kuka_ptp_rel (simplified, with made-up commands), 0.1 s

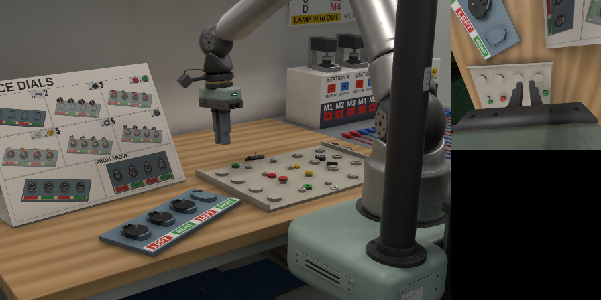R joints 27 36 43 105 -27 56 -62, 517 51 107, -11 1 -99, 99 0 -11, 14. Torso joints 509. Base. Camera -608 863 507, 77 -56 -29, -59 -81 0

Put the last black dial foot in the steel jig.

PTP_REL {A1 -0.44, A2 0.37, A3 -2.21, A4 -1.81, A5 1.13, A6 0.88, A7 4.57}
